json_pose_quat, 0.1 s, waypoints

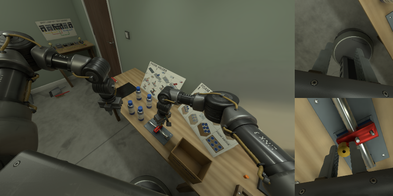R 519 13 73, 0 -1 -100, -70 72 -1, 21. L 420 289 242, 0 0 -100, 14 -99 0, 39. Base. Camera 129 20 727, 68 17 -71, 24 -97 0
{"right": {"position": [0.519, 0.013, 0.073], "rotation": [0.000, -0.377, 0.926, -0.003], "gripper": 0.021}, "left": {"position": [0.420, 0.289, 0.242], "rotation": [0.002, 0.997, 0.072, 0.000], "gripper": 0.039}, "base": [0.000, 0.000, 0.000]}

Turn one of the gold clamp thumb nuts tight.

{"right": {"position": [0.518, 0.015, 0.071], "rotation": [0.000, 0.010, 1.000, -0.003], "gripper": 0.000}, "left": {"rotation": [0.002, 0.997, 0.077, 0.000]}}
